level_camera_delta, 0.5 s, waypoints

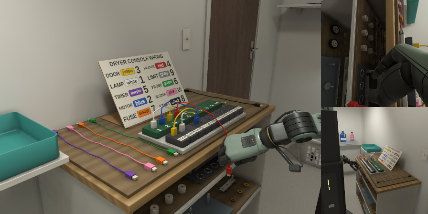R 235 460 778, -6 76 65, -100 -2 -7, 16, tips 19 32 149, 20 80 150, 8 53 90, -13 49 80. Base. Camera 1267, 0 32 95, 100 0 0

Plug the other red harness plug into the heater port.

R522555556522548519499t500500500i499500500m500500500r500500500 B500500500
